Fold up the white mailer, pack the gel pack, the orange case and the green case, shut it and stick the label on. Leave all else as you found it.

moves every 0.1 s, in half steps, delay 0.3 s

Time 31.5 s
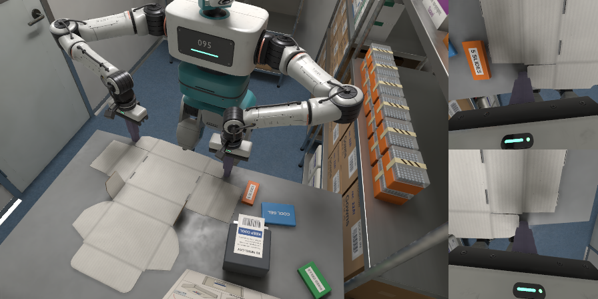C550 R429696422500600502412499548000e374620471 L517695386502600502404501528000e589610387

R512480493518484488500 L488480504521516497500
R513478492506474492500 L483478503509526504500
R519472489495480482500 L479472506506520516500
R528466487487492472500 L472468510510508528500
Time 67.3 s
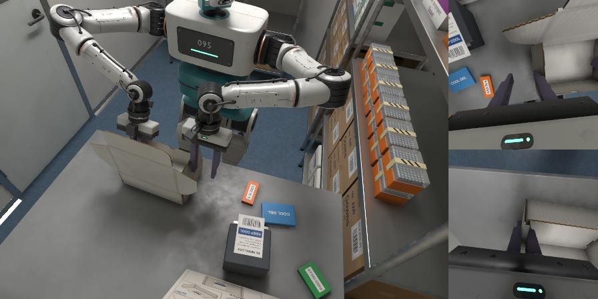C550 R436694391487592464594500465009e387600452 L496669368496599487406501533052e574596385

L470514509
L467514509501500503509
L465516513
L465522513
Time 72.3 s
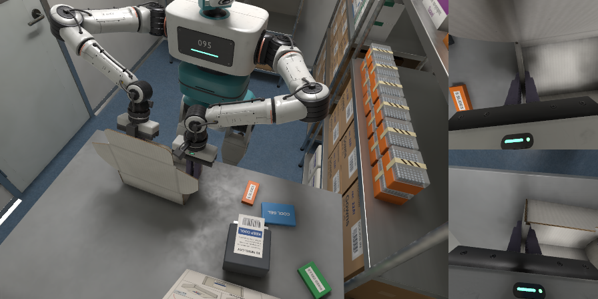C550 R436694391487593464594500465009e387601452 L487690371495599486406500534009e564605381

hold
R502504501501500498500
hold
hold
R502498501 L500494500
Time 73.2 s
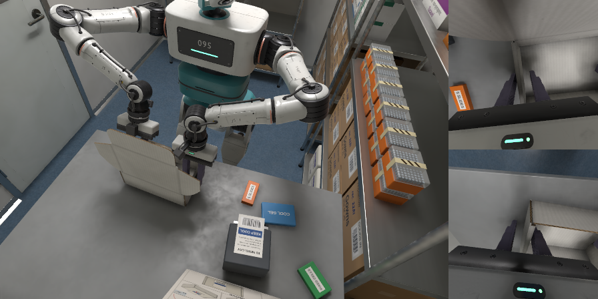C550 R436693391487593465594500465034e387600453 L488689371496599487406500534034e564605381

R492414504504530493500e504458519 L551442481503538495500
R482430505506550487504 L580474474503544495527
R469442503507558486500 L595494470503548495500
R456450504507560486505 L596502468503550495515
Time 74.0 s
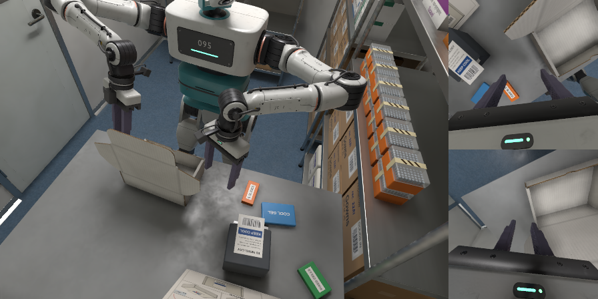C550 R428659394485596477565493425039e387585461 L511668363494600492434502575088e585599387

R442464504507560486500 L597504466502550494500e548512529
R440466503507560486500 L596506468502550494500
R440466503507560486500e497492512 L596508468502548494500
R441464506506558487500 L592514470502546494500
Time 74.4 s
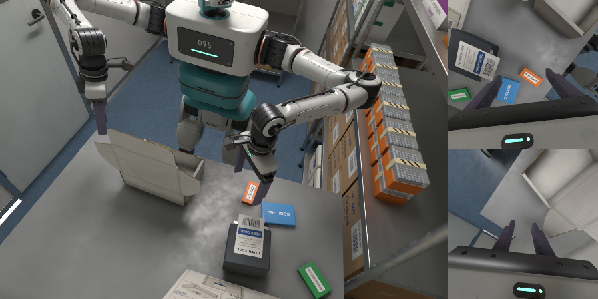C550 R415651395489599489524492403043e384584466 L532669356496600496464502593114e599603394

R436462505507550490500 L574540475503538495500
R436464505506540492500 L550564483502524497500
R460478502503522495500 L526548491499512497500
R487492501501508498500
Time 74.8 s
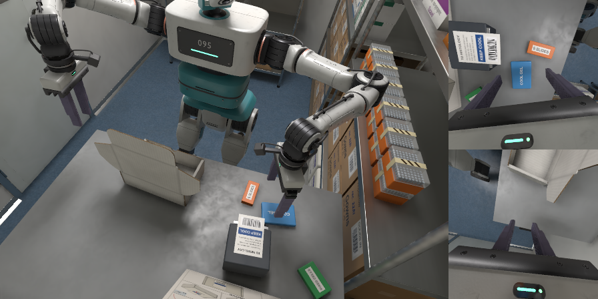C550 R402643396497600498480497402043e383583469 L552672349499600499499501600114e608606400

L500500500
hold
hold
hold
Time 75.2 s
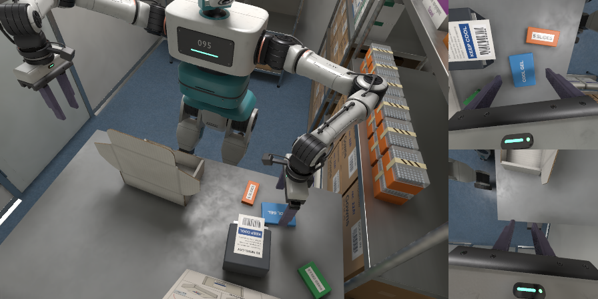C550 R395639397500600500465500406043e383583470 L557680348500600500507500600114e610609401

L503532499500500500483
L504562501500500500475
L504566501
L503552499
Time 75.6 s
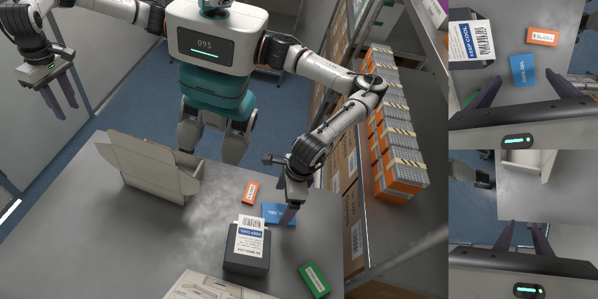C550 R395639397500600500465500406043e383583470 L557680348500600500507500600114e610609401

L500534500
L500518500
L500506500
hold
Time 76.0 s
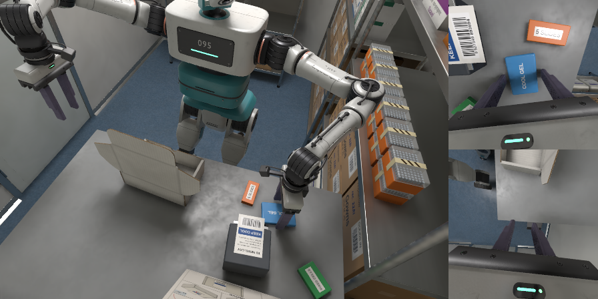C550 R395639396500600500465500406043e383583470 L558693348500600500507500600089e610613401

L500500500500500500478
hold
hold
hold
hold
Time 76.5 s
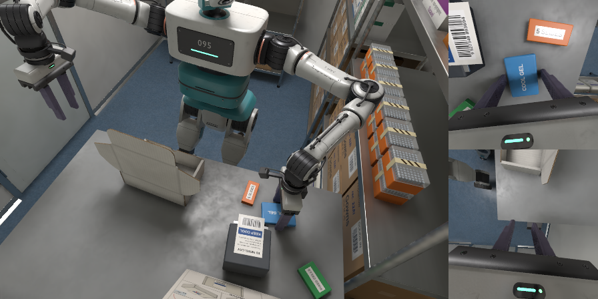C550 R395639396500600500465500406043e383583470 L558695348500600500507500600089e610613401

hold
L499500502500500500492
hold
L500500500
hold
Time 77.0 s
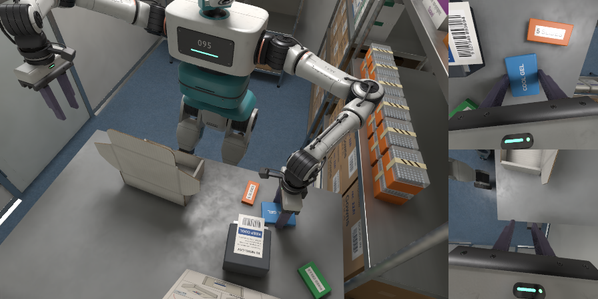C550 R395639396500600500465500406043e383583470 L558695348500600500507500600074e610613401

hold
L500456500500496500500e502480504
L498410499500488500500
L494388501500466500500
L484398506502444501500
L454428515500434500500
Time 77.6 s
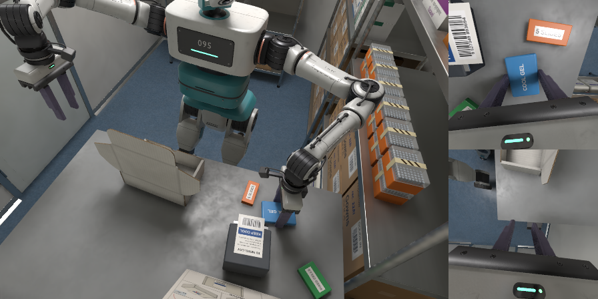C550 R395639396500600500465500406043e383583470 L558692348500600500506500600074e610612401

L420460526501432498500
L402486531501432498500e451474465
L397498532502432501500
L398502533501432503500
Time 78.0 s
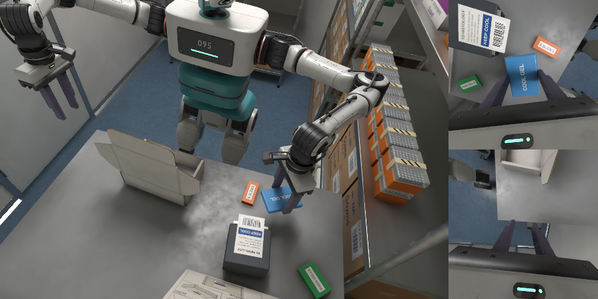C550 R395639396500600500465500406043e383583470 L553671349499600499470500595074e609606401

L398504533501432503500
L398502530500434500500
L398502533500442500500e426482470
L398504533499464502500e423480475
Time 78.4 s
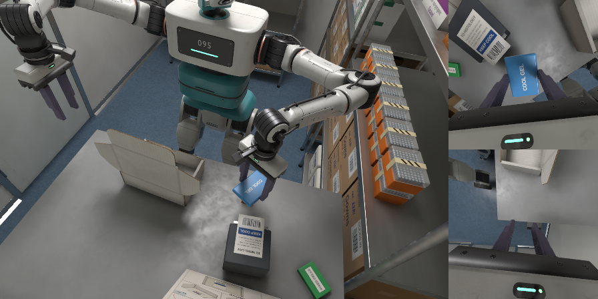C550 R395639396500600500465500406043e383583470 L532669356500600500427500569074e597602393

L400502531
L398500530
L398502533
L398504533
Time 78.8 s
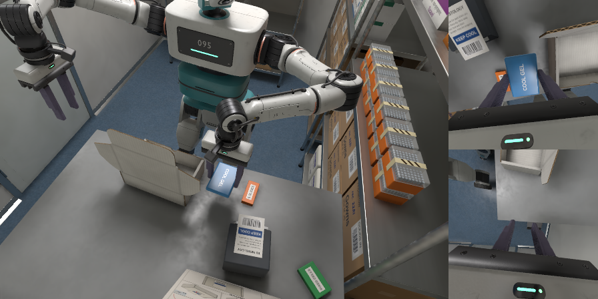C550 R395639396500600500465500406043e383583470 L509670363501600500406501535074e581598386

L398502533e410496498
L398502533e406494504
L406502529e412498509
L442500519
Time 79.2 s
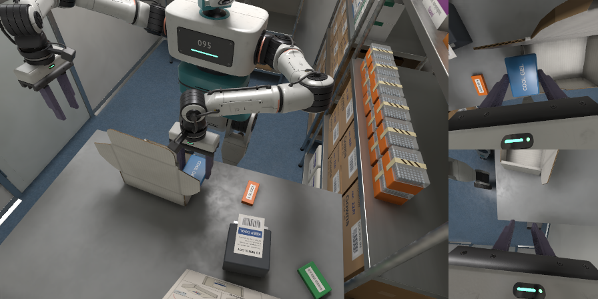C550 R395639396500600500465500406043e383583470 L487671370501600500406501534074e561598382

L481500507
hold
L501500498502500501500
hold
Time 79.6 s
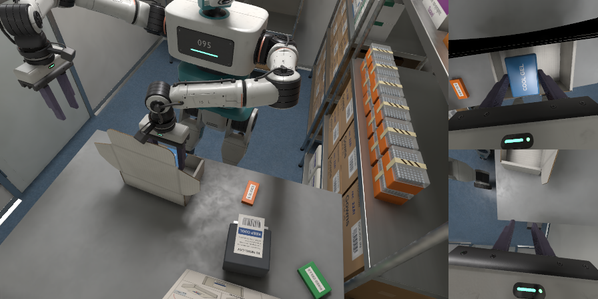C550 R395639396500600500465500406043e383582470 L469671377501600500406501534074e543597384

L500498500
hold
hold
L506540494500502500500
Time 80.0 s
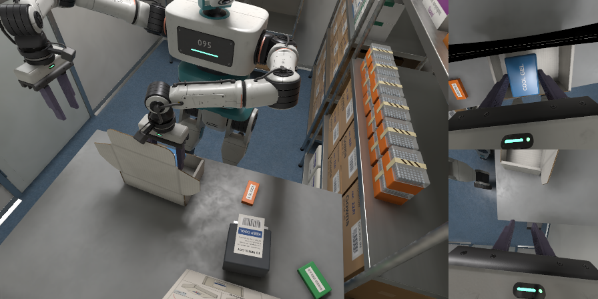C550 R395639396500600500465500406043e383583470 L468671377500600500406500534074e543598384

L511582491
L510600492500502500500
L504590498e496542495
L500562500e494526498
L499532502500500500512e493512500
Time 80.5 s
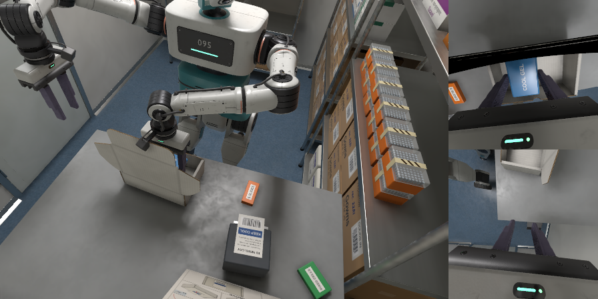C550 R395639397500600500465500406043e383583470 L470680376500600500406500535074e544602383

L500512500
hold
hold
hold
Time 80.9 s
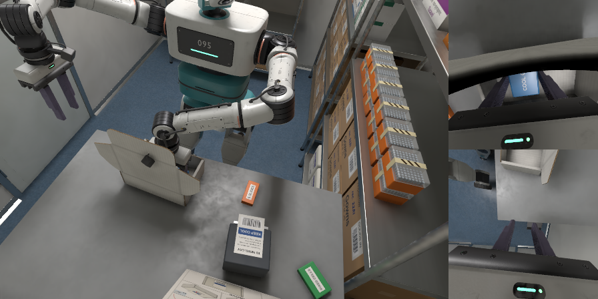C550 R395639396500600500465500406043e383583470 L470694375500600500407500536074e543609382

hold
L500452500
L500406500
L504386501
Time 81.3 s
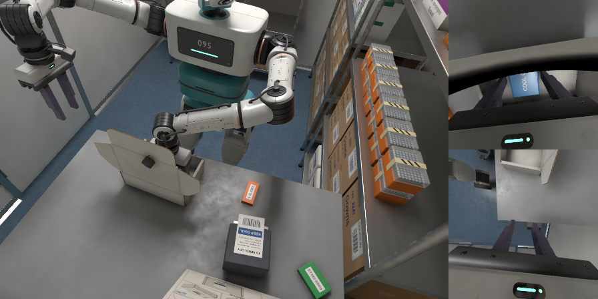C550 R395639396500600500465500406043e383583470 L470694375500600500407500536086e543609382

L516396498500500500497e517446507
L549426492e551456503
L584460489
L605488486
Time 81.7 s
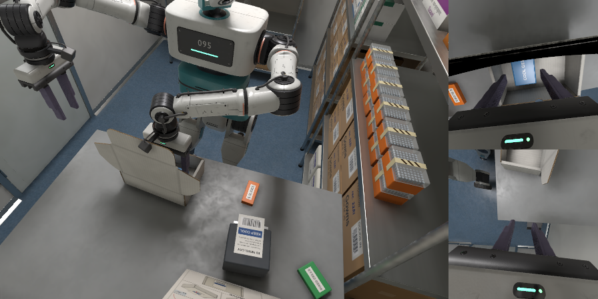C550 R395639397500600500465500406043e383583470 L471675375500600500407500536086e545602383

L609502484
L610508487e602504513
L610508487499498497497
L611506485
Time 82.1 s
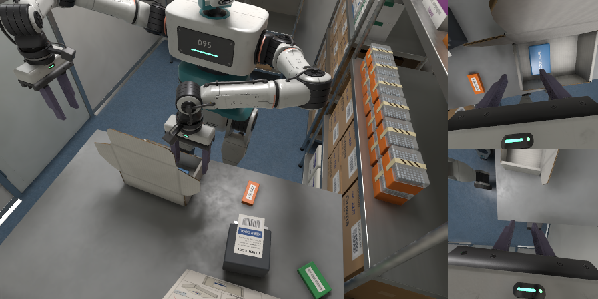C550 R395639396500600500465500406043e383583470 L489668373499600500406499535083e561596383

L609506484
L609508484
L605514486
L586542490e565524536
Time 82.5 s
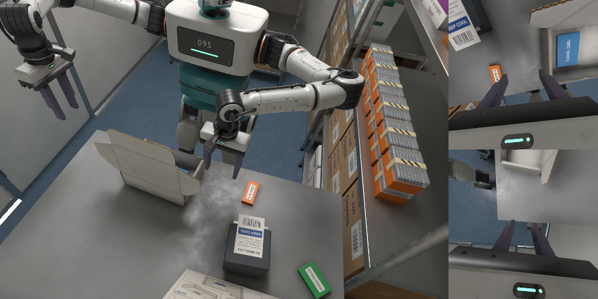C550 R395639396500600500465500406043e383583470 L510669370499600499406500535080e584598387

L560564492e541522525
L532546495
L511516498
hold
